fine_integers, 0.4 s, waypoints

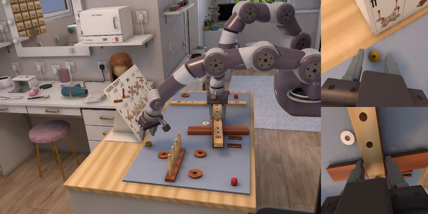R 398 -24 76, 0 0 -100, -99 -11 0, 48. L 689 178 72, 36 -29 -89, -64 -77 0, 45. Base. Camera 269 1273 703, 28 -88 -40, -96 -26 -8
39793,-2423,7617,23388,-20919,-36,4778,68890,17804,7160,27341,-9844,6686,4467,0,0,0

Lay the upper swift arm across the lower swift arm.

39847,-2445,8443,23391,-20915,-56,4736,68911,17805,7144,27341,-9846,6687,4467,6,7,5
